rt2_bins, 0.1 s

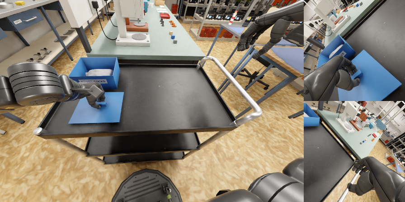R 426 -452 1083, 0 0 -100, 100 9 0, 40, tips 15 19 124, 21 75 125, 4 74 126, -13 75 122, -28 77 109. L 478 101 879, 0 0 -100, -94 34 0, 16, tips 15 -31 125, 21 -63 126, 4 -61 126, -12 -63 122, -28 -65 109. Base. Head -16 40. Camera 175 -24 1229, 59 -21 -78, -26 -96 5

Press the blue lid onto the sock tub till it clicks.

0 128 128 128 128 128 128 149 128 128 128 128 128 128 128 128 128 128 128 128 128 128 128 128 128 128 128 128 128 255 128 126 128 128 130 128 128 129 128 128 129 128 128 129 128 128 128 128 128 128
